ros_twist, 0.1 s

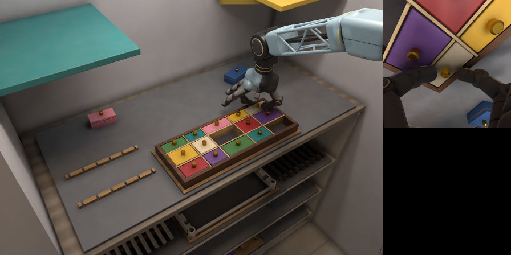R 714 -264 58, 7 -13 -99, 95 32 2, 28, tips 0 -28 157, 30 113 166, 0 24 160, -30 117 164. Camera 316 611 793, 46 -58 -67, -78 -63 0

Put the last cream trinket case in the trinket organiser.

twist: {linear: {x: 0.002, y: 0.001, z: 0.025}, angular: {x: 0.00, y: 0.00, z: -0.09}}
gripper: {position: 0.030}
thumb: {thumb_x: 0.000, thumb_y: 0.000, thumb_z: 0.000}
index: {index_x: 0.000, index_y: 0.017, index_z: -0.017}
middle: {middle_x: 0.000, middle_y: 0.000, middle_z: 0.000}
ring: {ring_x: 0.000, ring_y: 0.010, ring_z: -0.010}
